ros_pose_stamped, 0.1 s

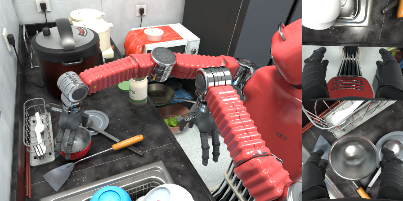R 770 -255 73, 17 -8 -98, -50 -87 -2, 126, tips 18 -78 144, 18 78 145, -18 79 144, -18 -78 144. L 399 -23 157, 0 0 -100, 0 -100 0, 126, tips 18 74 147, 18 -74 147, -18 -74 147, -18 74 147. Camera 750 371 721, -32 -71 -63, -92 38 5
right_pose: {position: {x: 0.7704, y: -0.2550, z: 0.0728}, orientation: {x: 0.962, y: -0.258, z: 0.091, w: 0.016}}
right_gripper: {position: 0.1261}
right_thumb: {thumb_x: 0.0180, thumb_y: -0.0783, thumb_z: 0.1441}
right_index: {index_x: 0.0184, index_y: 0.0780, index_z: 0.1447}
right_middle: {middle_x: -0.0184, middle_y: 0.0791, middle_z: 0.1439}
right_ring: {ring_x: -0.0184, ring_y: -0.0775, ring_z: 0.1444}
left_pose: {position: {x: 0.3988, y: -0.0232, z: 0.1573}, orientation: {x: 1.000, y: 0.000, z: -0.001, w: 0.000}}
left_gripper: {position: 0.1261}
left_thumb: {thumb_x: 0.0184, thumb_y: 0.0740, thumb_z: 0.1466}
left_index: {index_x: 0.0184, index_y: -0.0740, index_z: 0.1466}
left_middle: {middle_x: -0.0184, middle_y: -0.0740, middle_z: 0.1466}
left_ring: {ring_x: -0.0184, ring_y: 0.0741, ring_z: 0.1465}

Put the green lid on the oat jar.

right_pose: {position: {x: 0.7700, y: -0.2546, z: 0.0760}, orientation: {x: 0.962, y: -0.258, z: 0.091, w: 0.016}}
right_thumb: {thumb_x: 0.0184, thumb_y: -0.0786, thumb_z: 0.1436}
right_index: {index_x: 0.0184, index_y: 0.0781, index_z: 0.1448}
right_middle: {middle_x: -0.0184, middle_y: 0.0786, middle_z: 0.1441}
right_ring: {ring_x: -0.0184, ring_y: -0.0786, ring_z: 0.1440}
left_pose: {position: {x: 0.3988, y: -0.0232, z: 0.1573}, orientation: {x: 1.000, y: 0.000, z: 0.000, w: 0.000}}
